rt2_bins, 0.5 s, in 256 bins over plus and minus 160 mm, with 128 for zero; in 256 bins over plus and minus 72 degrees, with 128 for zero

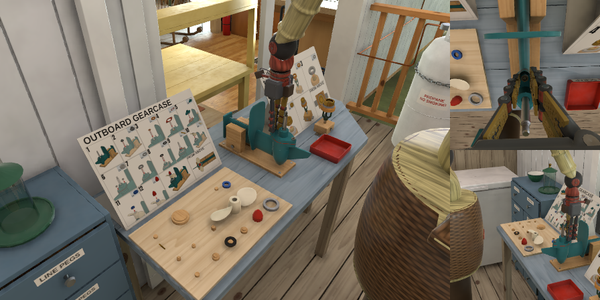R 617 -21 166, 0 0 -100, 25 -97 0, 19. Base. Camera -74 652 764, 67 -45 -60, -56 -83 0

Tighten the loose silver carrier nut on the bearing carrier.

0 130 129 132 128 128 221 219 128 128 128
